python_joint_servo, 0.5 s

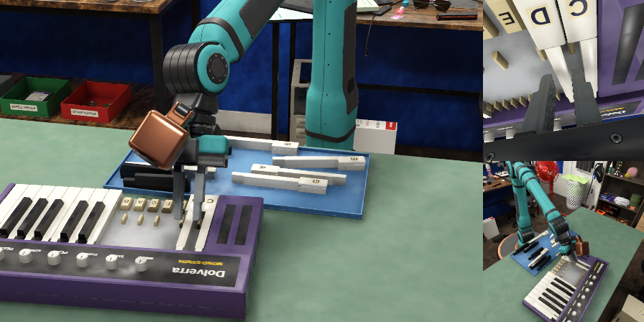R joints 10 -3 112 17 43 -33, 718 -65 57, 51 12 -85, -23 97 0, 18. Camera 1556 345 660, -82 -31 -48, -35 94 -1
arm.servo_j([0.167, -0.050, 1.952, 0.305, 0.747, -0.577])
arm.gripper.move(0.018)

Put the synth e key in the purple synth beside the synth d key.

arm.servo_j([0.034, -0.211, 2.048, -0.039, 0.757, 0.073])
arm.gripper.move(0.023)
